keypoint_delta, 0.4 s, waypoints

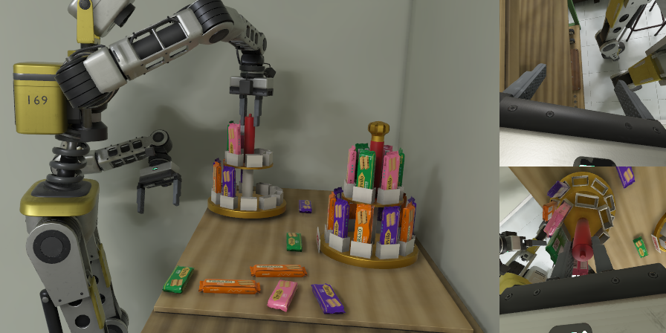R 8 178 1459, 0 100 -1, 91 0 -41, 29. L -247 434 1479, 7 78 -62, -90 32 31, 110. Base. Camera 1292, 1 20 98, 100 -4 0

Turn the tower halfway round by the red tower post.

R499496500527500517473500483 L499500500501500500501500500 B500500500
